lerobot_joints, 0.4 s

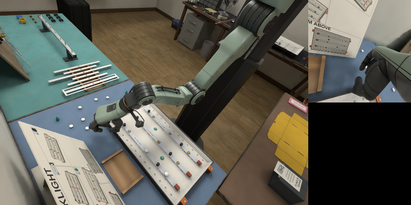R joints 15 19 96 -16 -80 24, 664 -201 843, 1 -2 -100, 75 -67 2, 11, tips 22 35 129, 24 78 131, 8 52 89, -13 48 80. Torso joints 622. Base. Camera 917 105 1469, -63 -32 -70, -63 74 23
{"j1.pos": 15.3, "j2.pos": 18.7, "j3.pos": 95.6, "j4.pos": -16.4, "j5.pos": -79.6, "j6.pos": 24.3, "grip.pos": 10, "thumb_x.pos": 21.9, "thumb_y.pos": 34.6, "thumb_z.pos": 128.7, "index_x.pos": 23.6, "index_y.pos": 77.8, "index_z.pos": 130.7, "middle_x.pos": 8.2, "middle_y.pos": 52.3, "middle_z.pos": 89.2, "ring_x.pos": -13.2, "ring_y.pos": 48.4, "ring_z.pos": 79.6, "t1.pos": 622.5, "forward.pos": 0.0, "left.pos": 0.0, "turn_left.pos": 0.0}

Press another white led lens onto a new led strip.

{"j1.pos": 19.1, "j2.pos": 30.7, "j3.pos": 75.2, "j4.pos": -14.9, "j5.pos": -69.9, "j6.pos": 23.3, "grip.pos": 10, "thumb_x.pos": 22.0, "thumb_y.pos": 34.8, "thumb_z.pos": 128.7, "index_x.pos": 23.6, "index_y.pos": 77.8, "index_z.pos": 130.8, "middle_x.pos": 8.2, "middle_y.pos": 52.3, "middle_z.pos": 89.4, "ring_x.pos": -13.3, "ring_y.pos": 48.5, "ring_z.pos": 78.9, "t1.pos": 622.5, "forward.pos": -0.2, "left.pos": 0.0, "turn_left.pos": 0.0}
